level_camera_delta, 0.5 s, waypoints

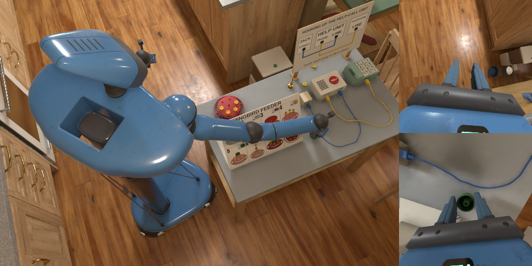R 487 1640 739, 17 96 21, 77 0 -64, 43. L -389 1530 1160, -3 83 56, 100 0 5, 30. Base. Camera 1690, -7 91 42, 100 7 0

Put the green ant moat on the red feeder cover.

R480464460500501500490 L500500500 B500500500
